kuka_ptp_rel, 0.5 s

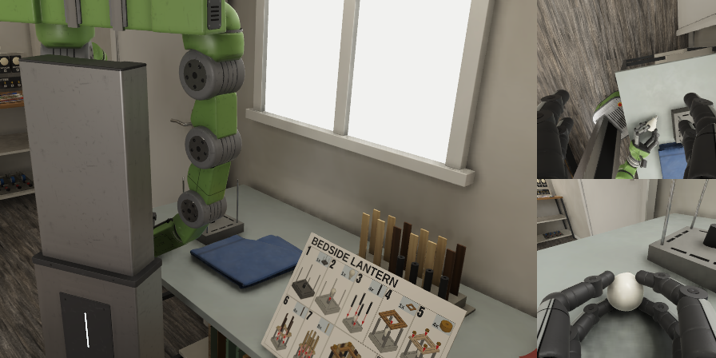R joints -73 -1 2 56 70 57 14, 385 144 28, 89 34 -31, 36 -93 0, 23, tips 19 -21 145, 18 18 144, -18 21 145, -18 -23 146. L joints 30 -4 86 35 109 160 -142, 470 423 339, 0 -1 -100, 75 -66 0, 126, tips 18 74 147, 18 -74 147, -18 -74 147, -18 74 147. Torso joints 835. Base. Camera -1012 -714 826, 89 30 -34, 34 -94 4

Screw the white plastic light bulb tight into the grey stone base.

R: PTP_REL {A1 1.30, A2 -10.65, A3 9.58, A4 13.75, A5 16.98, A6 -2.23, A7 -19.97}
R: GRIP(7.3)
